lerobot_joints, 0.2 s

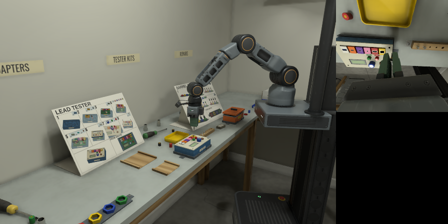R joints -22 51 87 0 43 -145, 540 198 109, 0 0 -100, -21 -98 0, 8. Torso joints 584. Base. Camera 479 1469 540, 15 -95 -28, -99 -16 -1
{"j1.pos": -22.5, "j2.pos": 50.6, "j3.pos": 86.6, "j4.pos": -0.1, "j5.pos": 42.9, "j6.pos": -145.2, "grip.pos": 8, "t1.pos": 584.4, "forward.pos": 0.0, "left.pos": 0.0, "turn_left.pos": 0.0}

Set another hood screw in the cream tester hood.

{"j1.pos": -22.8, "j2.pos": 51.9, "j3.pos": 85.2, "j4.pos": 0.6, "j5.pos": 43.0, "j6.pos": -146.0, "grip.pos": 0, "t1.pos": 584.4, "forward.pos": 0.0, "left.pos": 0.0, "turn_left.pos": 0.0}
